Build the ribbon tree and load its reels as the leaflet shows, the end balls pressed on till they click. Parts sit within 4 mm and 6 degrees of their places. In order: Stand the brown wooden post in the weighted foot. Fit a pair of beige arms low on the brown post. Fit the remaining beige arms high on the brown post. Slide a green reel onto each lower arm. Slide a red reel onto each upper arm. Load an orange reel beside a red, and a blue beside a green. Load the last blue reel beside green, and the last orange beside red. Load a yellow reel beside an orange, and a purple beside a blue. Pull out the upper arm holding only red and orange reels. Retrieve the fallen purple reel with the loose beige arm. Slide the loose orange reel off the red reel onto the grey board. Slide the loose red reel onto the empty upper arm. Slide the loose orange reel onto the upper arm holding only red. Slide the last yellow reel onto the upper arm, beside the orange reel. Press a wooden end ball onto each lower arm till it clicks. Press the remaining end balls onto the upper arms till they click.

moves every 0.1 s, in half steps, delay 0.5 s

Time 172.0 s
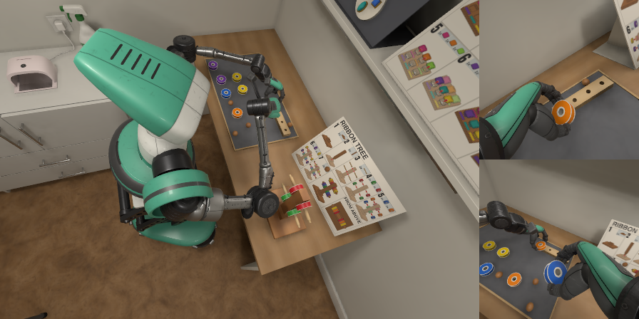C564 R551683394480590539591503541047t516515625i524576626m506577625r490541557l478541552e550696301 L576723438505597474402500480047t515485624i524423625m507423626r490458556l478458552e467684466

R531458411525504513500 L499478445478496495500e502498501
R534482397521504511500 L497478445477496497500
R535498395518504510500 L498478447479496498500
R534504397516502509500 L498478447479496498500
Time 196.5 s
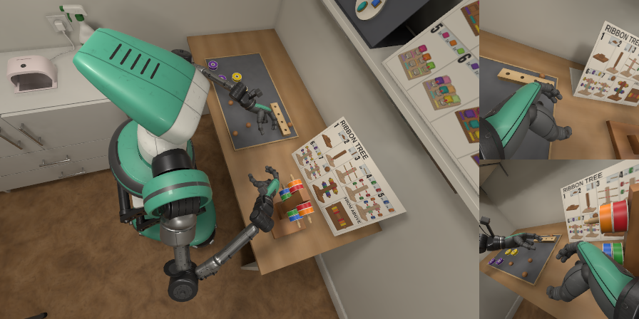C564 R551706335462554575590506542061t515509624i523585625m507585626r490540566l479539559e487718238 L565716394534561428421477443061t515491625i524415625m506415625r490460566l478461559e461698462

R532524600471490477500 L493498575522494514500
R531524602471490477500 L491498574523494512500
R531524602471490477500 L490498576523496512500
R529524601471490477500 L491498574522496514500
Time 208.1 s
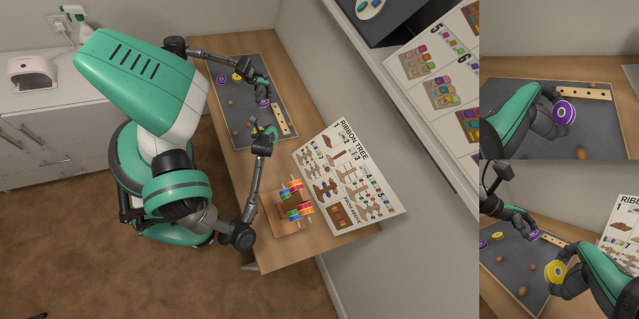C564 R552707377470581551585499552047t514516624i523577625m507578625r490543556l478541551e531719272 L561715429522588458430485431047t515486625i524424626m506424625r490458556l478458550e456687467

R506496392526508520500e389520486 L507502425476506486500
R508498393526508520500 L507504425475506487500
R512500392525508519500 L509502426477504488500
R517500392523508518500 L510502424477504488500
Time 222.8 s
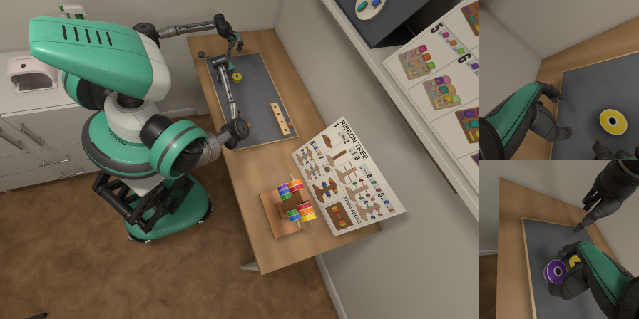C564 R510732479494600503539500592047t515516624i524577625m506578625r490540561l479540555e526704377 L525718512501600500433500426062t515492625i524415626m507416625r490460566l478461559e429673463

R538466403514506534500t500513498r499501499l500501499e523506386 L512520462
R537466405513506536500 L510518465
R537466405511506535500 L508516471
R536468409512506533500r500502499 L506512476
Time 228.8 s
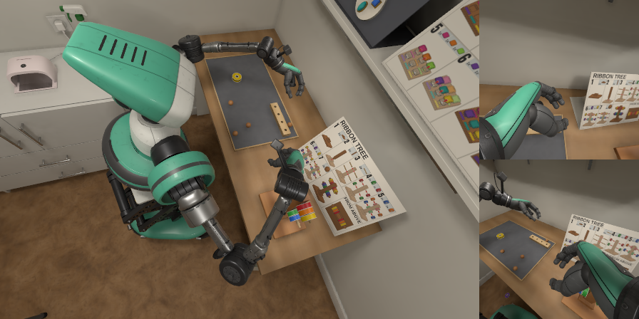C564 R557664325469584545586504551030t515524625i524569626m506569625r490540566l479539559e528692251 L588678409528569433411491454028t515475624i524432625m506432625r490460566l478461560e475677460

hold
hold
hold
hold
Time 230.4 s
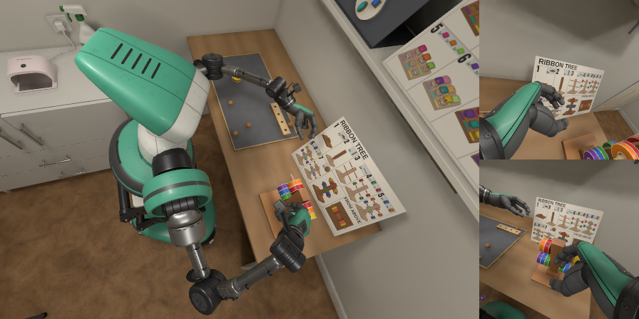C564 R564678287481588544594504535030t515524625i524569626m506569625r490540566l479539559e507701232 L593682363521547414406487470028t515475624i524432625m506432625r490460566l478461560e498687448

R530558439489502495500 L459520433466498494500
R522544453491502496500 L470516448474498496500
R515528469 L480510466482498497500
R507512488496500498500 L488504482490498498500
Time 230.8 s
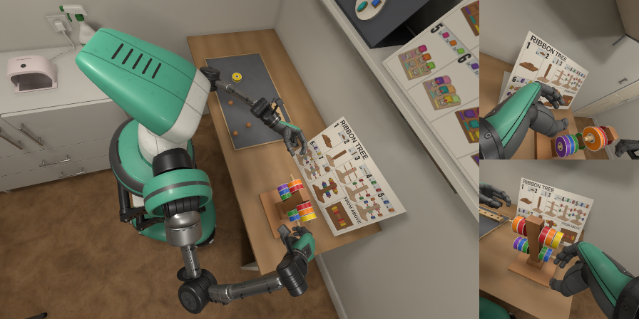C564 R572693271485592536594503533030t515524625i524569626m506569625r490540566l479539559e499707232 L583687347526520406406484471028t515475624i524432625m506432625r490460566l478461560e494702444

hold
hold
R500498500
hold
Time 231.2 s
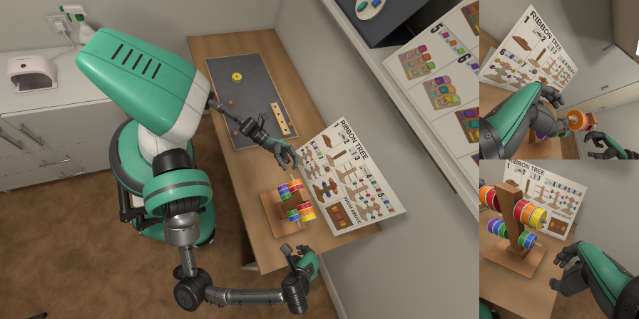C564 R578705259488595530595502531030t515524625i524569626m506569625r490540566l479539559e495710233 L576690334528498404406481473028t515475624i524432625m506432625r490460566l478461560e488720432

hold
hold
hold
hold
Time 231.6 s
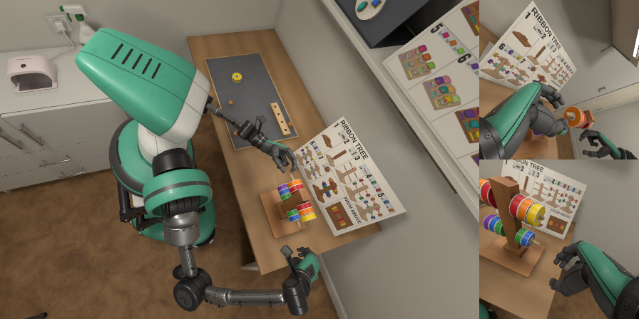C564 R578706258489595529595502531030t515524625i524569626m506569625r490540566l479539559e495710233 L575690332529495404406480473028t515475624i524432625m506432625r490460566l478461560e486724428

L500500500
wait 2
L501496492502498501500
L501494483504496502500
L500492478
L502496479502498501500
L505496478
L505498478t500497500i500503500m500502500
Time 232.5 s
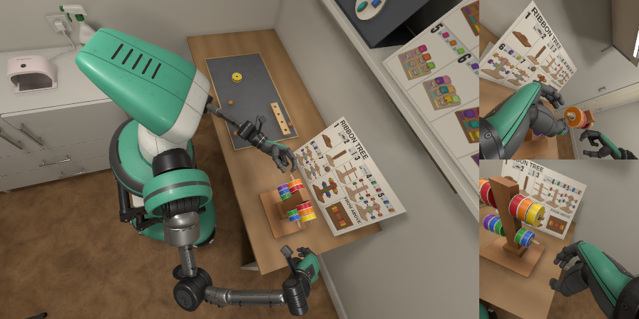C564 R578706258489595529595502531030t515524625i524569626m506569625r490540566l479539559e495710233 L575690332528495404406481473028t515475624i524432625m506432625r490460566l478461560e486724428

L504498480t500495500i500505500m500505500
L505500483t500495500i499505500
L504500491t500495500i499505500m500505500
Lt500496500i500505500m500505500
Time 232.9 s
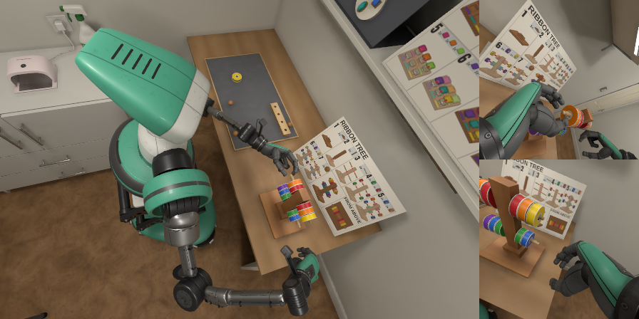C564 R578706258489595529595502531030t515524625i524569626m506569625r490540566l479539559e495710233 L576689328530497405406480471028t515475624i524432625m506432625r490460566l478461560e488724424

Lt500496500i500505500m500505500
Lt500496500i500505500m500505500
Lt500496500i500505500m500505500
Lt500495500i500506500m500505500
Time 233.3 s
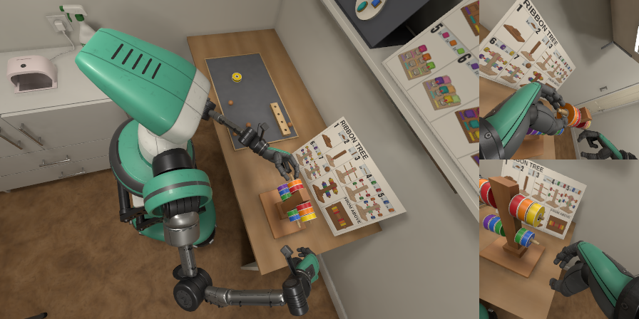C564 R578706258489595529595502531030t515524625i524569626m506569625r490540566l479539559e495710233 L577689324531497405407480470020t515470624i524436625m506436625r490460566l478461560e490725419

Lt499500500i500506500m500500499
Lt500495498i499502499m500502499r500500499
Lt501487495i498504497m499506497r500500497l500500498
Lt502481493i498506496m499509496l501500497
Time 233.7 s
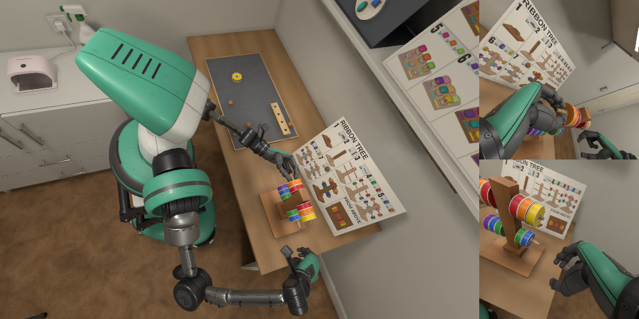C564 R578706258489595529595502531030t515524625i524569626m506569625r490540566l479539559e495710233 L577689324531497405407480470009t515465624i524442626m506442625r490460566l478461560e490725419

Lt502486495i499506497m499507497r500500497
Lr500500497l501499497
Lt501488496r500500497
Lt501487496r500500497l500500498
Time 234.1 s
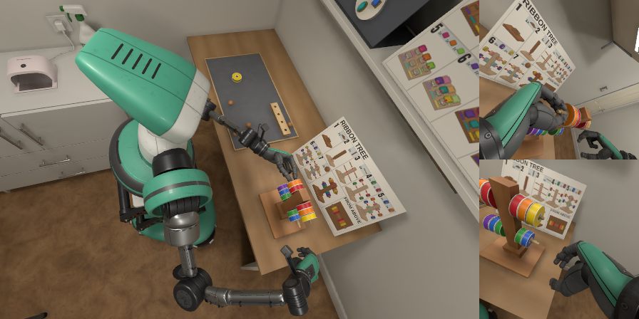C564 R578706258489595529595502531030t515524625i524569626m506569625r490540566l479539559e495710233 L577689324531497405407480470005t515465625i524446626m506443625r490460566l478461560e490725419

Lr500500497l500500498
hold
Lt501487495i498507498r500499497l500499498
Lt501486495l500499498
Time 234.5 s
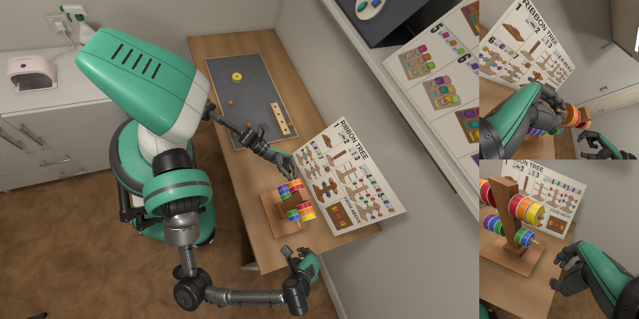C564 R578706258489595529595502531030t515524625i524569626m506569625r490540566l479539559e495710233 L577689324531497405407480470002t516462624i524446625m505445625r490460562l479461556e490725419

Li498508497m500507496
L498500504r500499499l500499499
L496500509t501485494l500499499
L497500512r499499499
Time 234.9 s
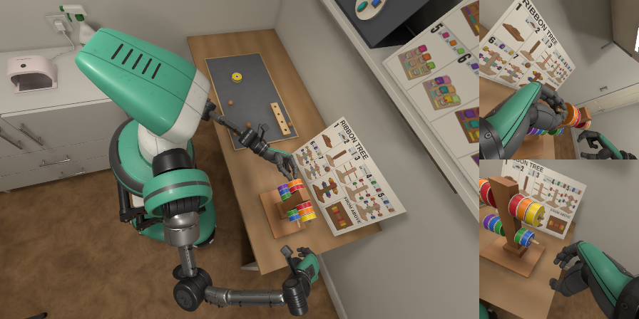C564 R578706258489595529595502531030t515524625i524569626m506569625r490540566l479539559e495710233 L577689324531497405407480470001t516461624i524445625m505445625r490460559l479460554e490725419

L497500512m500508497r499499499
L495500511t501484494i497508497
L496498509m500508496r500499500
L496498509i498509497
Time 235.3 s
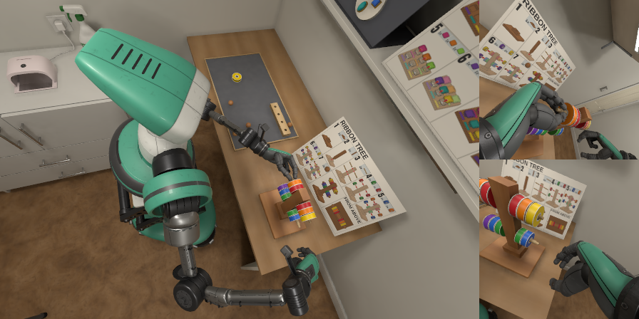C564 R578706258489595529595502531030t515524625i524569626m506569625r490540566l479539559e495710233 L577689324531497405407480470001t516461624i524446625m505445625r490459557l478459552e490725419

L496500509t502483493i498510496m500509495e498494514
L495500511
L495498511
L498500510496500498500
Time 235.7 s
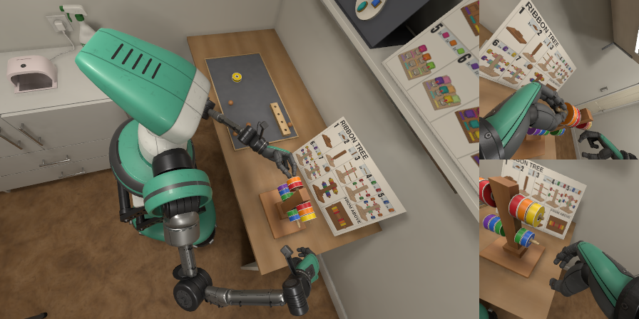C564 R578706258489595529595502531030t515524625i524569626m506569625r490540566l479539559e495710233 L576689327531497405407480470001t516461624i524445625m505445625r490458556l478458551e489725421

L498502510494500498500
L496502509493500497500
L496500509492500499500
L496500509492500499500
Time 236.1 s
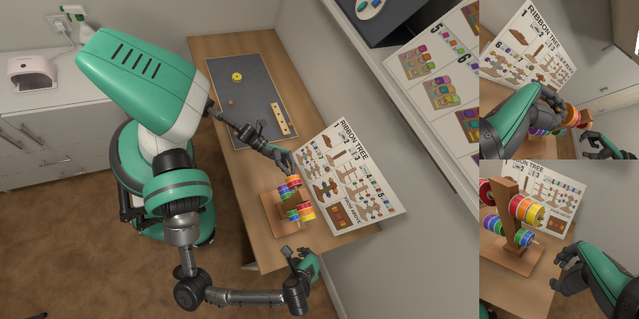C564 R578705258489595529595502531030t515524625i524569626m506569625r490540566l479539559e495710233 L576689329531497405407480470000t516460624i524446625m505445625r490457556l478458551e488724424

L497500507493500497500
L498500506
hold
L500500500
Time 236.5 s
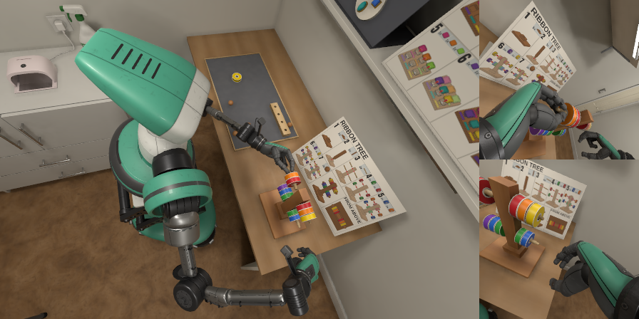C564 R578706258489595529595502531030t515524625i524569626m506569625r490540566l479539559e495710233 L575689331531494405406481471000t516460623i524446625m505445625r490457556l478458551e486726425

hold
hold
hold
L498506516500498500500
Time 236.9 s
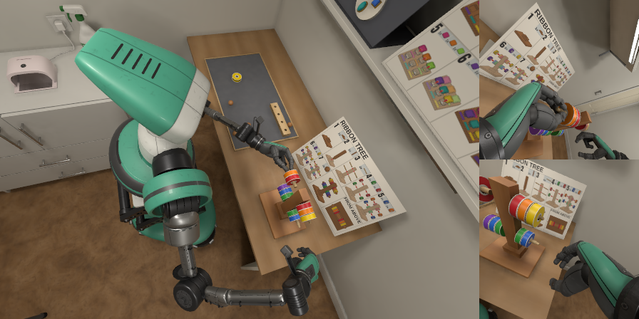C564 R578706258489595529595502531030t515524625i524569626m506569625r490540566l479539559e495710233 L574689332531489405406481472000t516460623i524446625m505445625r490457556l478458551e483727425

L494514536501496498500
L490520554502494496500
L490524565503492497500
L489528569503492497500e451496545
L489528569502492496500e450494542
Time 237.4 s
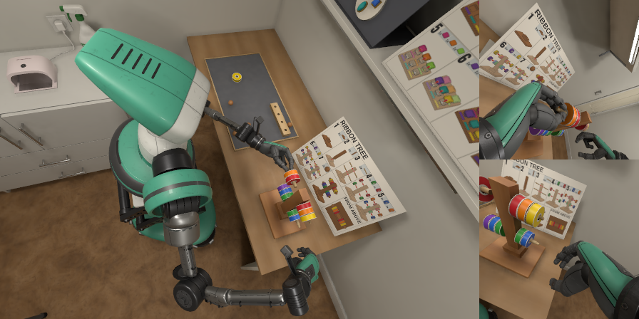C564 R578706258489595529595502531030t515524625i524569626m506569625r490540566l479539559e495710233 L574689333531489405406481472000t516460623i524446625m505445625r490457556l478458551e483727425

L489528567502490496500e448494537
L489526567503490497500e448492532
L490526570503492497500
L490528570503492497500
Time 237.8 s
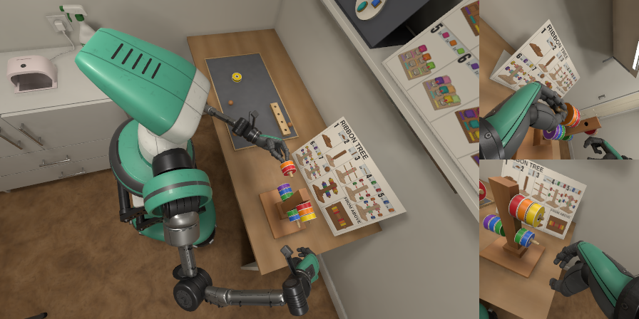C564 R578706258489595529595502531030t515524625i524569626m506569625r490540566l479539559e495710233 L573694345535490407407483467000t516460623i524446625m505445625r490457556l478458551e475728432

L489528569502492496500
L489528569502492496500
L489528569503490497500
L489528567503490497500
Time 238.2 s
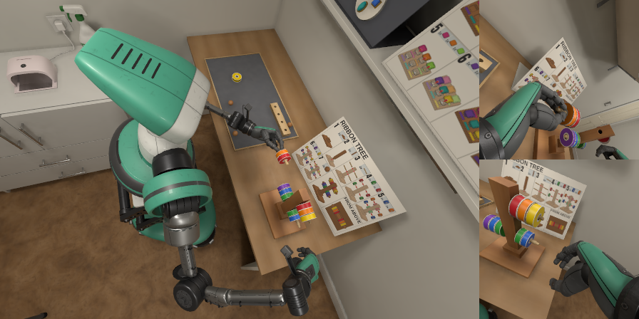C564 R578705258489595529595502531030t515524625i524569626m506569625r490540566l479539559e495710233 L570700360541492409410486460000t516460623i524446625m505445625r490457556l478458551e464726440

L489528567502492496500
L491528568502492496500
L490528570503490497500
L490530570503490497500
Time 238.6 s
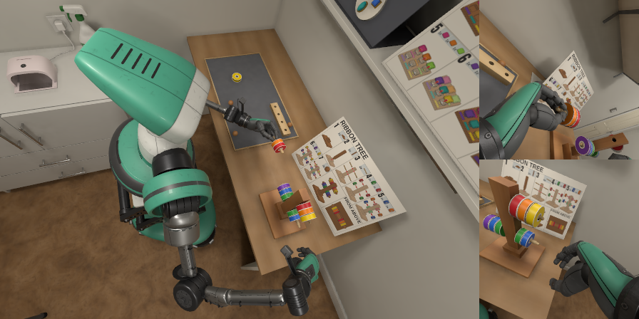C564 R578706258489595529595502531030t515524625i524569626m506569625r490540566l479539559e495710233 L568707376547493412412489454000t516460623i524446625m505445625r490457556l478458551e452724446

L489528567502492496500
L489528567502492496500
L489528569503490497500
L490528570503490497500
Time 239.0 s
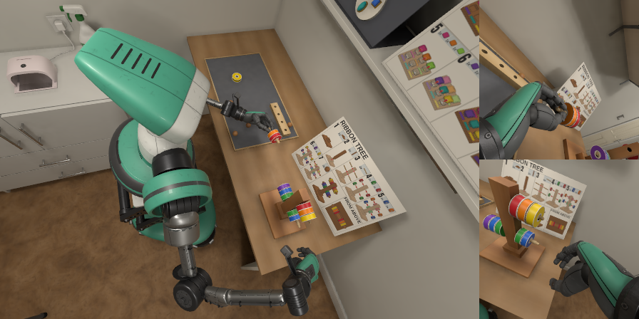C564 R578706258489595529595502531030t515524625i524569626m506569625r490540566l479539559e495710233 L566713391552494415415492448000t516460623i524446625m505445625r490457556l478458551e442721448

L491528568503492497500
L490526565502492496500
L491522553502492496500
L494516536501494498500e490506492
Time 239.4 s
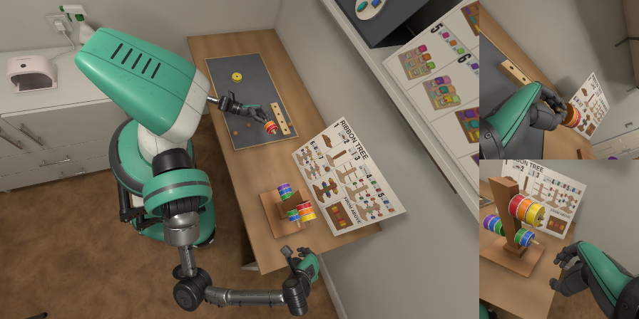C564 R578706258489595529595502531030t515524625i524569626m506569625r490540566l479539559e495710233 L563719406558494418418495443000t516460623i524446625m505445625r490457556l478458551e435719449

L498508521e496506494
hold
hold
hold
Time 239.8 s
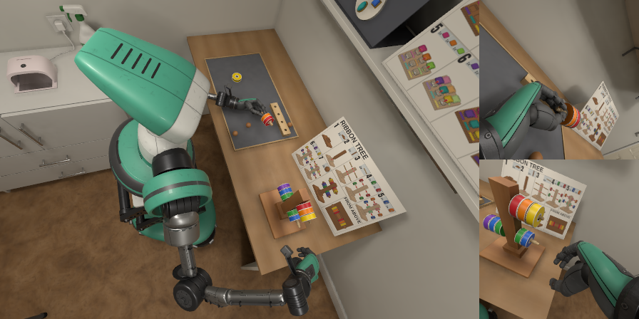C564 R578706258489595529595502531030t515524625i524569626m506569625r490540566l479539559e495710233 L561725421563495422422498437000t516460623i524446625m505445625r490457556l478458551e430717449

hold
L500500500504502500500
L502500501509504504500
L504498502516504509500
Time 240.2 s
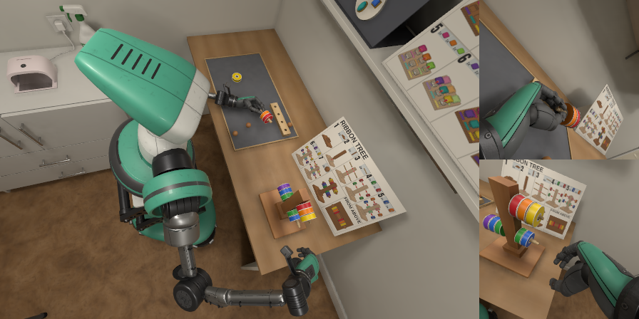C564 R578706258489595529595502531030t515524625i524569626m506569625r490540566l479539559e495710233 L561727424564495423423499436000t516460623i524446625m505445625r490457556l478458551e429718448

L504498500520506510500
L503504497519504512500
L503512497517502511500
L503516497515502511500
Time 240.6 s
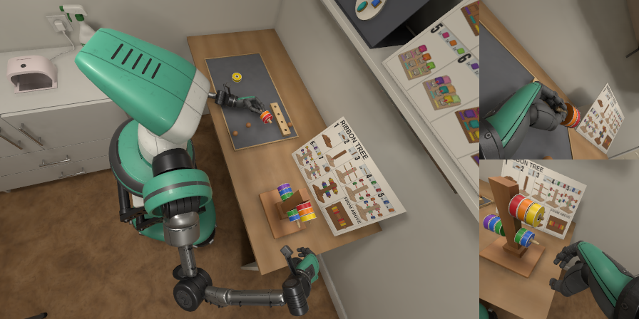C564 R578706258489595529595502531030t515524625i524569626m506569625r490540566l479539559e495710233 L561727424564498423423500436000t516460623i524446625m505445625r490457556l478458551e429717449

L502514496514500508500
L502510496510500506500
L502508496508500506500
hold
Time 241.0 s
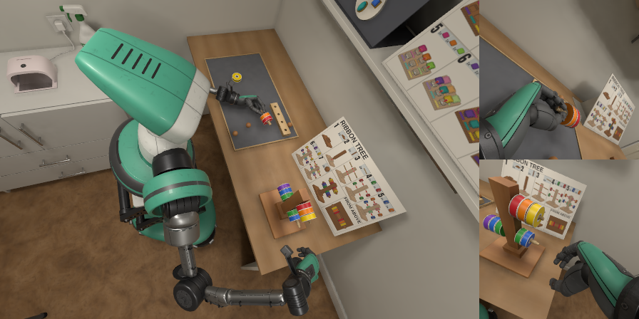C564 R578706258489595529595502531030t515524625i524569626m506569625r490540566l479539559e495710233 L562728424561513422421501439000t516460623i524446625m505445625r490457556l478458551e431709456

L500500500502500501500
hold
hold
hold
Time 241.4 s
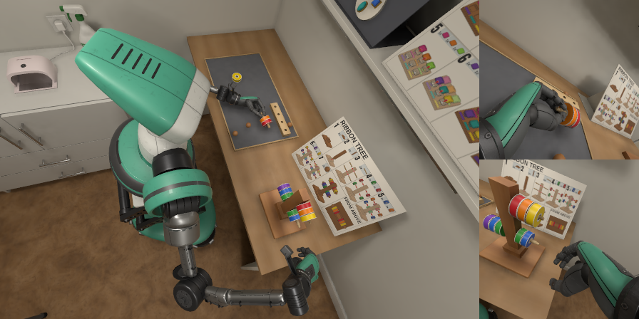C564 R578706258489595529595502531030t515524625i524569626m506569625r490540566l479539559e495710233 L562732423559524423421502439000t516460623i524446625m505445625r490457556l478458551e433705459

hold
hold
hold
hold
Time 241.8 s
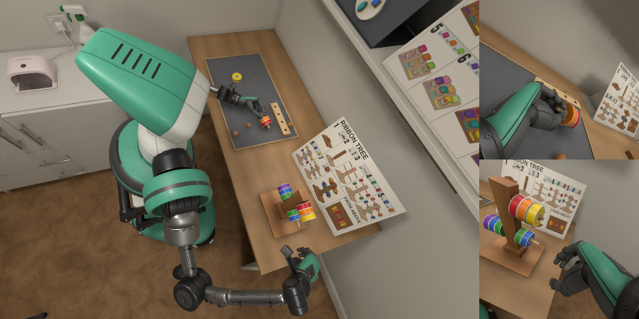C564 R578706258489595529595502531030t515524625i524569626m506569625r490540566l479539559e495710233 L562732423559526424421502439000t516460623i524446625m505445625r490457556l478458551e433704460

hold
L502496494505500504500
L503492493511500509500
L503490493513500510500
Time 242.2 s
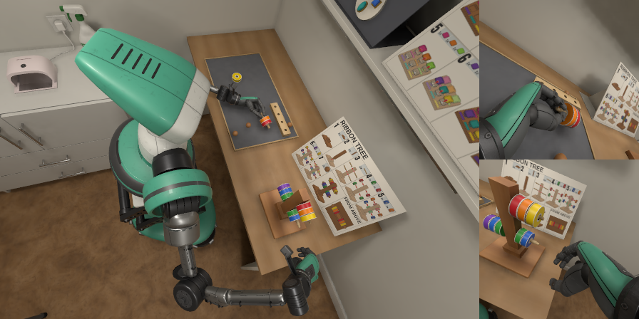C564 R578706258489595529595502531030t515524625i524569626m506569625r490540566l479539559e495710233 L562732423559526424421502439000t516460623i524446625m505445625r490457556l478458551e433704460

L502492494510500508500
L501494498507500505500
hold
hold
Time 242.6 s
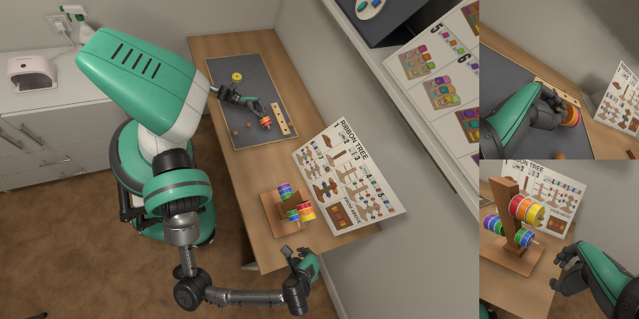C564 R578706258489595529595502531030t515524625i524569626m506569625r490540566l479539559e495710233 L563732422559529424421502439000t516460623i524446625m505445625r490457556l478458551e434704460

hold
hold
hold
L502496496503500503500
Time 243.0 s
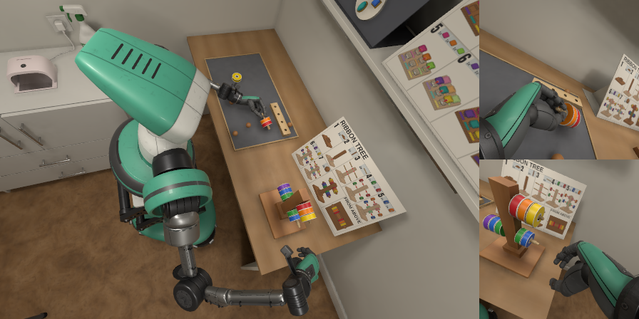C564 R578706258489595529595502531030t515524625i524569626m506569625r490540566l479539559e495710233 L563731422557537427421502439000t516460623i524446625m505445625r490457556l478458551e437697464

L502494494508498506500
L503494493510498506500
L503494493508498506500
L502496496506500502500
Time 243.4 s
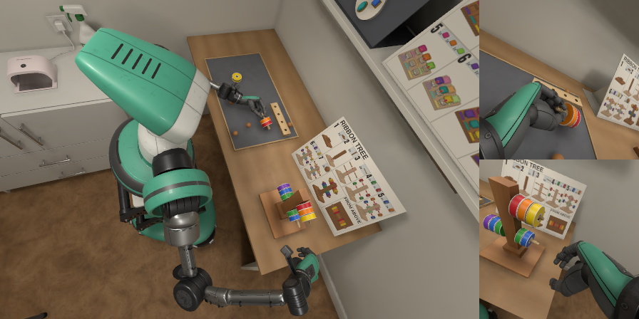C564 R578706258489595529595502531030t515524625i524569626m506569625r490540566l479539559e495710233 L563731422557537427421502439000t516460623i524446625m505445625r490457556l478458551e437697464

hold
hold
hold
hold
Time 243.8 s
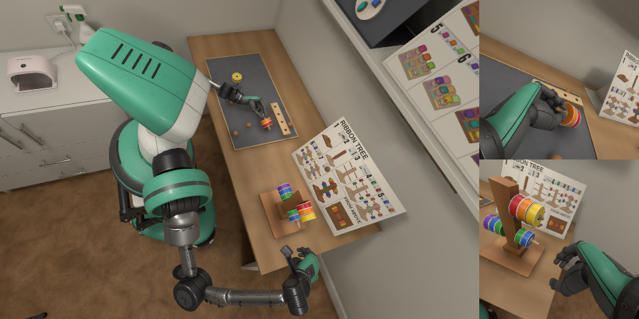C564 R578706258489595529595502531030t515524625i524569626m506569625r490540566l479539559e495710233 L564730421556543429421502438000t516460623i524446625m505445625r490457556l478458551e438695465

L499494497507498503500
L500490494512496507500
L502486490518496510500
L504486491522498514500
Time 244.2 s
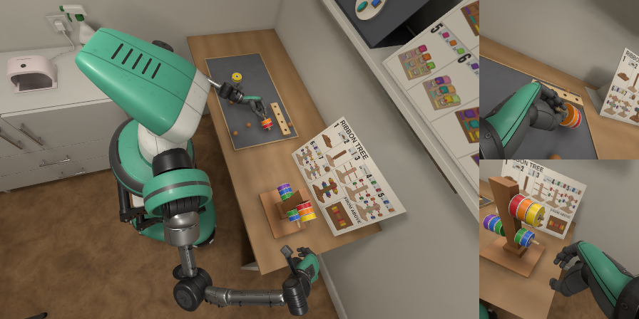C564 R578706258489595529595502531030t515524625i524569626m506569625r490540566l479539559e495710233 L564730420556544430421503439000t516460623i524446625m505445625r490457556l478458551e439694466

L506486490524498514500
L507486488524500516500e531492504
L507486488524502516500
L508486486524502516500
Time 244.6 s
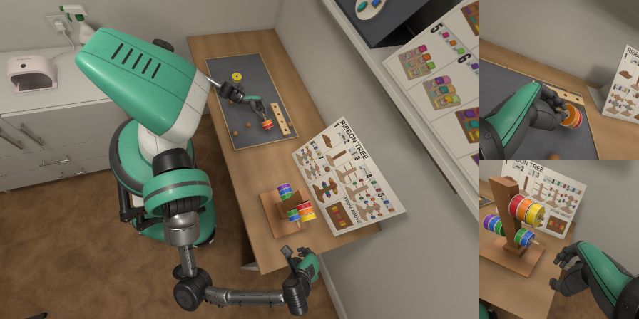C564 R578706258489595529595502531030t515524625i524569626m506569625r490540566l479539559e495710233 L564729420556551434422504437000t516460623i524446625m505445625r490457556l478458551e440692466

L508488486524500516500
L511488485524500516500
L511488485524500516500
L511490485524500516500
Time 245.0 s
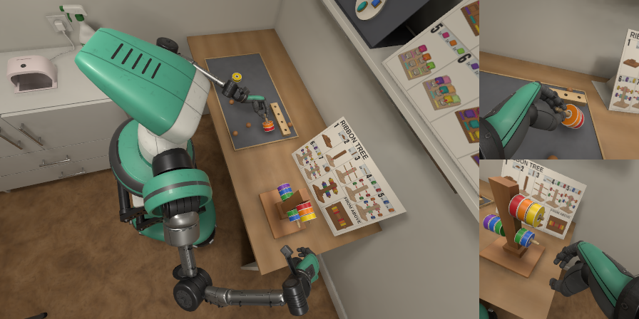C564 R578705258489595529595502531030t515524625i524569626m506569625r490540566l479539559e495710233 L565726418550567445422506437000t516460623i524446625m505445625r490457556l478458551e445691467

L511490483524500514500
L512492481524500514500
L512492481524500516500
L511494483524500516500
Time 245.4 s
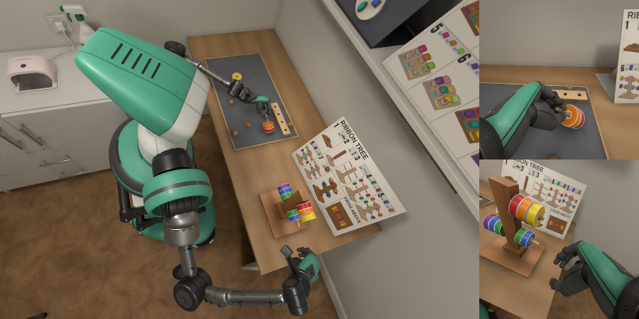C564 R578706258489595529595502531030t515524625i524569626m506569625r490540566l479539559e495710233 L567725415540581458421507439000t516460623i524446625m505445625r490457556l478458551e454693466

L512494481524500516500
L512496481524500516500
L512498481524502514500
L512500481522502514500e555490471
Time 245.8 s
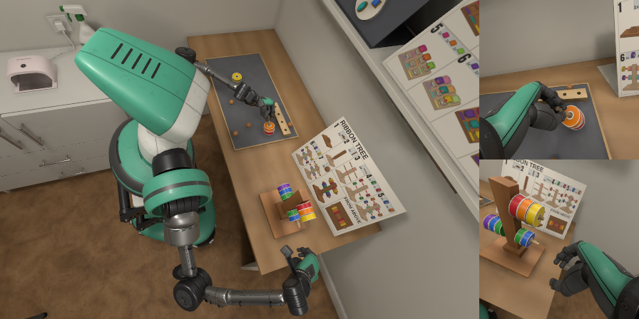C564 R578706258489595529595502531030t515524625i524569626m506569625r490540566l479539559e495710233 L569723412530592474420509440000t516460623i524446625m505445625r490457556l478458551e466696463

L512500481520500515500e553488472
L511498485519500512500
L506490490512500507500
L502480496
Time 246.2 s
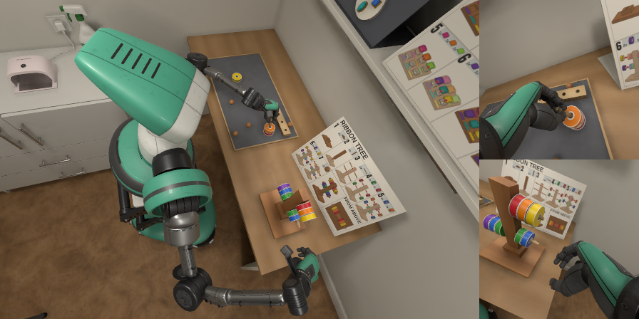C564 R578706258489595529595502531030t515524625i524569626m506569625r490540566l479539559e495710233 L571723409518598490419509442000t516460623i524446625m505445625r490457556l478458551e480697458

L500474500
L500472500500500500500
L500472500
L500472500
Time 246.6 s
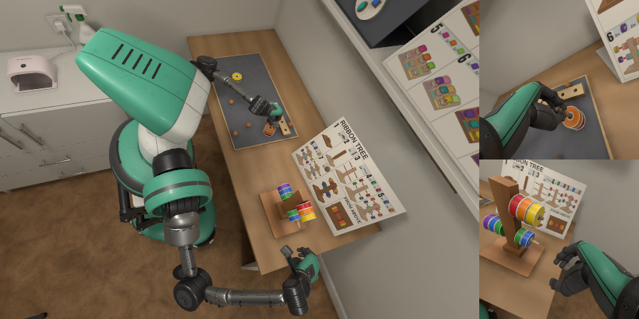C564 R578706258489595529595502531030t515524625i524569626m506569625r490540566l479539559e495710233 L573723406508600504418509443000t516460623i524446625m505445625r490457556l478458551e491695452

L500470500
L500468500
L500468500
L500470500
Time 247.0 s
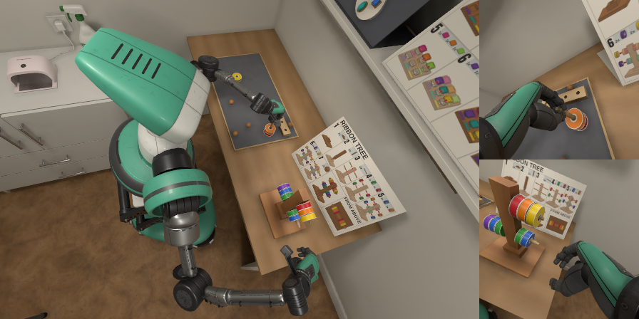C564 R578705258489595529595502531030t515524625i524569626m506569625r490540566l479539559e495710233 L573717406508600505418509443000t516460623i524446625m505445625r490457556l478458551e493693451

L500480500
hold
hold
hold
